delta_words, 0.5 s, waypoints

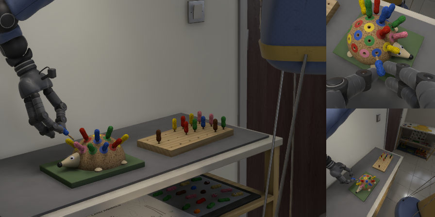R -318 430 1502, 44 89 -16, -44 6 -89, 8, tips 0 -14 177, 15 13 177, -15 20 178. Base. Camera 1357, -1 25 97, 100 3 0

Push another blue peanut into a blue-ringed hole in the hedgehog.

R right 8 down 10 near 4 tipaway 0 close 8t500513495i500484493m500500500 B500500500
